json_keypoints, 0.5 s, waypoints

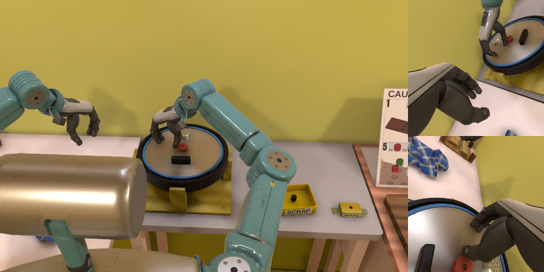R 656 -149 114, 1 0 -100, 65 76 0, 38, tips 14 21 124, 24 74 125, 6 74 125. L 604 67 199, 0 0 -100, -76 65 0, 30, tips 15 -24 124, 21 -70 125, 4 -70 125. Base. Camera -269 -150 861, 78 -9 -62, -12 -99 -1
{"right": {"points": [655.8, -149.3, 234.4, 637.7, -171.6, 114.4, 675.1, -127.3, 114.5], "thumb": [14.4, 21.4, 124.0], "index": [23.8, 74.4, 125.1], "middle": [6.4, 74.4, 125.3]}, "left": {"points": [604.2, 67.1, 319.3, 585.2, 83.8, 199.3, 623.6, 51.0, 199.3], "thumb": [15.1, -24.3, 124.3], "index": [21.3, -69.6, 125.3], "middle": [3.9, -69.8, 125.1]}, "base": [0.0, 0.0, 0.000]}

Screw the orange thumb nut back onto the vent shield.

{"right": {"points": [663.2, -164.5, 234.0, 642.6, -190.2, 113.9, 685.7, -138.9, 114.2], "thumb": [12.7, 11.8, 124.6], "index": [23.8, 73.7, 125.0], "middle": [6.4, 74.0, 125.2]}, "left": {"points": [604.4, 66.6, 319.2, 585.2, 83.5, 199.2, 623.9, 50.4, 199.2], "thumb": [14.9, -24.4, 124.3], "index": [21.3, -70.3, 125.8], "middle": [4.6, -69.9, 125.5]}, "base": [0.1, -0.1, 0.000]}
